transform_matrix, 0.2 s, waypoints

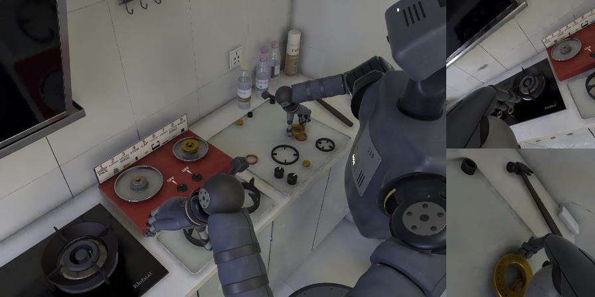R 183 -624 28, -9 14 -99, -57 -82 -7, 85, tips 15 -3 124, 24 97 125, 7 97 125, -10 40 66, -21 39 59. L 494 150 365, 0 0 -100, -91 41 0, 96, tips 15 12 123, 21 -106 124, 4 -106 125, -13 -107 122, -28 -104 102. Base. Camera 357 603 1026, 8 -73 -67, -100 -8 -3
right matrix: 0.819 -0.567 -0.092 0.183 -0.552 -0.821 0.145 -0.624 -0.157 -0.068 -0.985 0.028; gripper: 0.085; thumb: 0.015 -0.003 0.124; index: 0.024 0.097 0.125; middle: 0.007 0.097 0.125; ring: -0.010 0.040 0.066; little: -0.021 0.039 0.059
left matrix: -0.407 -0.913 0.004 0.494 -0.913 0.407 -0.001 0.150 -0.001 -0.004 -1.000 0.365; gripper: 0.096; thumb: 0.015 0.012 0.123; index: 0.021 -0.106 0.124; middle: 0.004 -0.106 0.125; ring: -0.013 -0.107 0.122; little: -0.028 -0.104 0.102
base: 0.000 0.000 0.000

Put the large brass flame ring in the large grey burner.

right matrix: 0.819 -0.566 -0.090 0.184 -0.552 -0.821 0.144 -0.624 -0.156 -0.068 -0.985 0.026; index: 0.023 0.096 0.125; middle: 0.006 0.097 0.125
